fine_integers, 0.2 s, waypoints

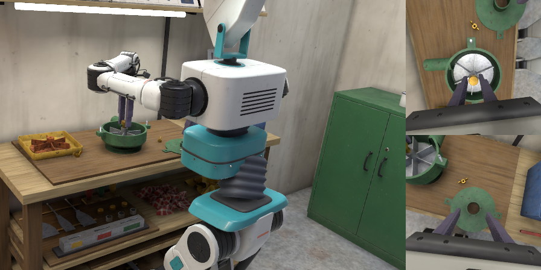R 383 -196 96, 34 2 -94, 5 -100 0, 77. L 540 40 120, 0 0 -100, -100 0 0, 34. Base. Camera -802 1047 708, 63 -70 -34, -71 -70 12
38339,-19557,9613,-30806,-729,-5463,7749,54017,4001,11995,-22220,22182,-34,3449,0,0,0

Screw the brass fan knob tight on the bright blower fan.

38430,-19501,9579,-30806,-729,-5464,7749,54032,4016,12042,-29720,10116,9,3449,35,7,-1
